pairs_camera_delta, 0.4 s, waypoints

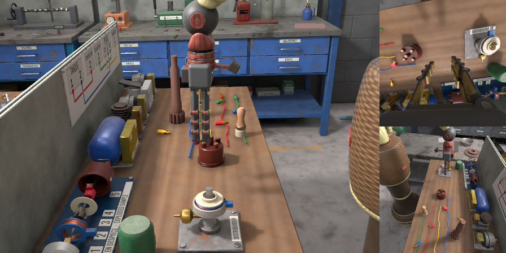R 32 7 993, 3 91 40, -14 40 -90, 49. Camera 1391, -3 -91 -41

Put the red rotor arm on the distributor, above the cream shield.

position x=-8 y=-38 z=+142 rotation rx=+1.1 ry=+18.1 rz=+8.4
